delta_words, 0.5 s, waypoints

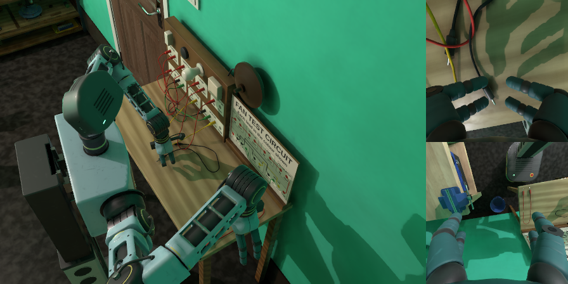R 82 946 479, 0 100 0, -39 0 92, 112, tips 19 -66 131, 19 66 131, -19 66 131, -19 -66 131. L -165 1366 1031, 8 100 2, 30 0 -95, 24, tips 19 20 109, 19 -20 109, -19 -20 109, -19 20 110. Base. Camera 1382, 1 77 63, 100 -2 0

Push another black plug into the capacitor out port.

R right 0 tipaway 0 L right 9 away 27 ccw 8 close 1t500500500i500500500m500499500r500501500
